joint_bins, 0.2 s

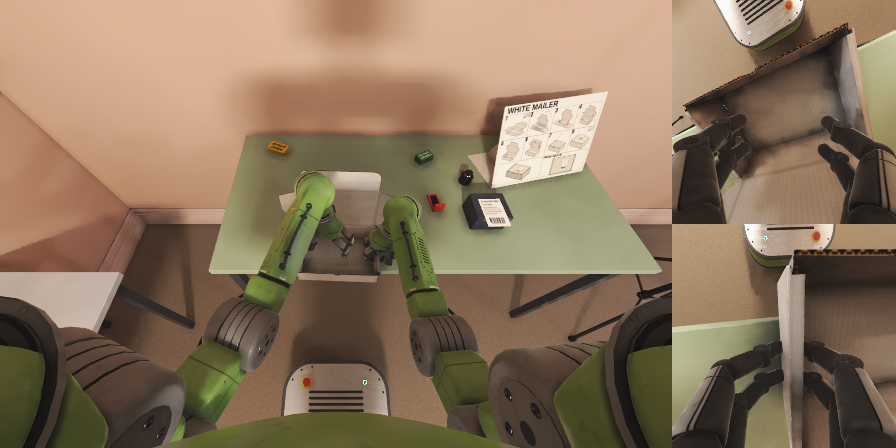R joints -5 -14 53 54 44 -112 -45, 484 -134 31, 1 12 -99, 5 99 12, 3, tips 18 -7 143, 18 13 143, -18 13 143, -18 -6 143. L joints -21 -15 71 46 48 -121 -54, 482 14 121, 3 -13 -99, 46 88 -11, 82, tips 19 49 147, 18 -49 147, -18 -49 147, -18 50 147. Torso joints 763. Base. Head 0 57. Camera 101 0 817, 54 0 -84, 0 -100 0

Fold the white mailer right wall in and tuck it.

128 128 128 128 128 128 128 1 128 130 127 128 126 127 128 127 127 128 131 125 134 124 124 139 148 128 72 165 128 128 128 128 128 128 128 128 128 128 128 128 128 128 128 128 128 128
